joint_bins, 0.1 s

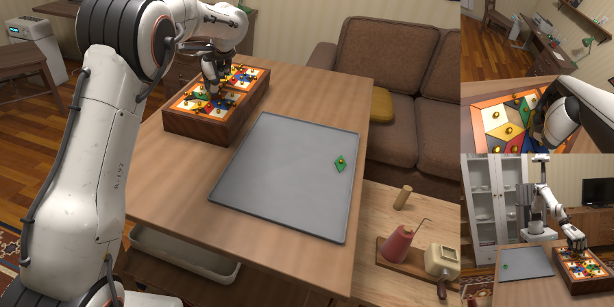R joints 11 35 73 17 47 -63, 812 -51 90, 3 -1 -100, 93 38 3, 0, tips 24 52 154, 26 79 157, 9 62 99, -14 58 89, -30 56 81. Torso joints 342. Base. Camera -87 -218 578, 77 8 -63, 13 -99 3

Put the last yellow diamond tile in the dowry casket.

127 133 119 118 138 133 1 128 128 128 128 128 128 128 128 128 128 128 128 128 128 128 128 128 128 128
